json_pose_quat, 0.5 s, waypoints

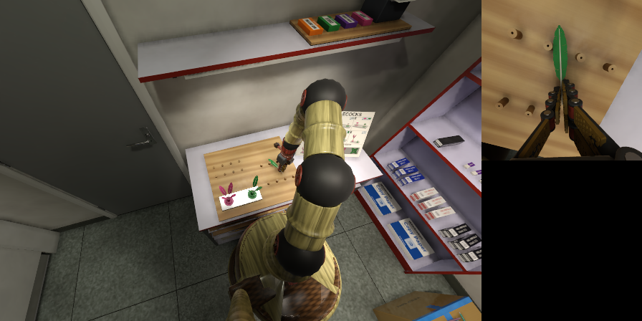R 464 -263 40, 0 0 -100, 30 -95 0, 1. Camera 43 162 1036, 49 -18 -85, -35 -94 0
{"arm": {"position": [0.464, -0.263, 0.040], "rotation": [0.000, -0.988, -0.152, 0.000], "gripper": 0.001}}

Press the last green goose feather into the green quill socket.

{"arm": {"position": [0.463, -0.262, 0.060], "rotation": [0.001, -0.988, -0.153, -0.001], "gripper": 0.000}}
